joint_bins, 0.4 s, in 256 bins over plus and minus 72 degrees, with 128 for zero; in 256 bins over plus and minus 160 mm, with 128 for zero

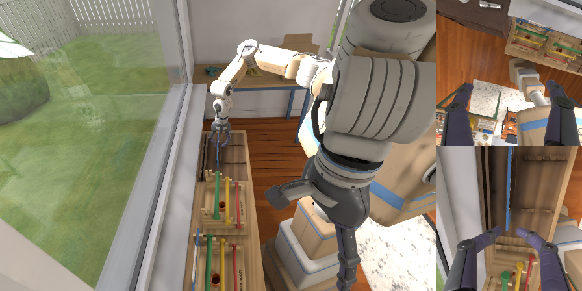R joints 96 69 -125 104 -57 -9 -39, 332 -466 1040, 10 -3 -99, -95 31 -10, 24, tips 0 -21 146, 0 20 147. L joints 155 4 -147 73 -80 74 -140, 389 239 1462, 0 0 -100, 0 -100 0, 126, tips 0 75 146, 0 -74 147. Torso joints 733. Base. Camera 562 361 1800, -19 -72 -67, -95 30 -4

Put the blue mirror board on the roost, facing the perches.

114 130 133 92 130 149 96 50 128 128 128 128 128 128 127 129 129 128 126 127 127 255 128 128 128 128 128 128 129 128 128 128
